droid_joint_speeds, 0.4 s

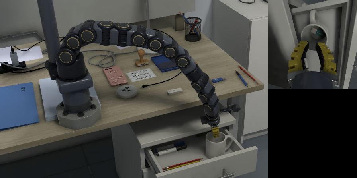R joints 23 33 0 12 36 10 142, 499 -131 135, 24 23 -94, -23 -93 -28, 17. Camera -156 -1345 1170, 23 82 -52, 95 -31 -7

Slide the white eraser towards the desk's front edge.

[-0.03, -0.29, 0.04, 0.30, 0.61, -0.15, -0.35, 0.83]
